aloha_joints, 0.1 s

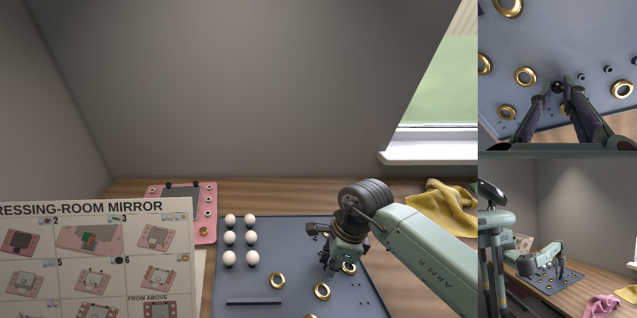R joints 106 95 -82 130 -81 93 -48, 501 -240 33, 0 0 -100, 95 -31 0, 21. Torso joints 601. Base. Camera 244 0 548, 83 0 -56, 0 -100 0
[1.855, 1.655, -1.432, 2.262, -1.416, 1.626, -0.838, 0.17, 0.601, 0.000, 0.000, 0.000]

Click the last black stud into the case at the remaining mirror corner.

[1.854, 1.670, -1.403, 2.258, -1.386, 1.639, -0.836, 0.08, 0.601, 0.000, 0.000, 0.000]
